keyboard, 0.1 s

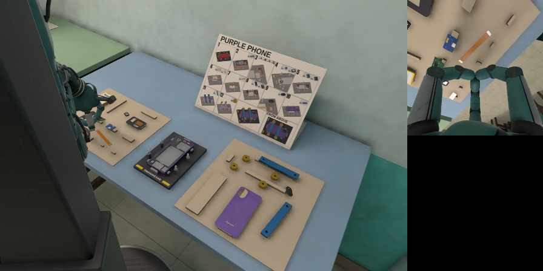R -349 661 734, -2 100 1, -54 0 -84, 5, tips 0 -10 136, 9 5 136, -9 5 136. Base. Camera 719, 4 68 73, 100 -6 0

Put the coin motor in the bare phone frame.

> d16 s8 e7 x5
